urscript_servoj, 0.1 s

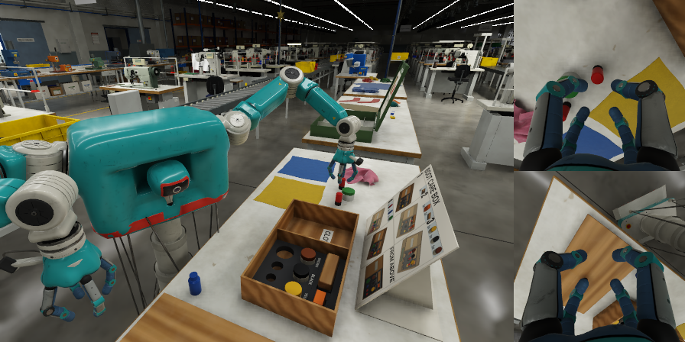R joints 87 72 -72 125 101 -87 -40, 373 -243 202, 1 0 -100, -35 94 0, 48, tips 0 -30 123, 31 0 123, 0 31 123, -31 0 123. L joints 52 123 -83 105 -67 59 -73, 246 640 130, 0 0 -100, 47 -88 0, 44, tips 0 29 123, 29 0 123, 0 -29 123, -29 0 123. Torso joints 447. Base. Camera 817 -186 616, -73 53 -43, 58 81 -1
servoj([1.5109, 1.2565, -1.2551, 2.1732, 1.7673, -1.5122, -0.6939]) # right
rq_move(158) # right
set_thumb([0.000, -0.030, 0.123]) # right
set_index([0.031, 0.000, 0.123]) # right
set_middle([0.000, 0.031, 0.123]) # right
set_ring([-0.031, 0.000, 0.123]) # right
servoj([0.9076, 2.1464, -1.4429, 1.8272, -1.1775, 1.0384, -1.2761]) # left
rq_move(165) # left
set_thumb([0.000, 0.029, 0.123]) # left
set_index([0.029, 0.000, 0.123]) # left
set_middle([0.000, -0.029, 0.123]) # left
set_ring([-0.029, 0.000, 0.123]) # left
set_torso([0.447])
set_base([0.000, 0.000, 0.0000])

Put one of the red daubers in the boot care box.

rq_move(157) # right
servoj([0.8804, 2.1116, -1.4728, 1.8174, -1.1932, 0.9773, -1.2733]) # left
rq_move(166) # left
set_middle([0.000, -0.028, 0.124]) # left
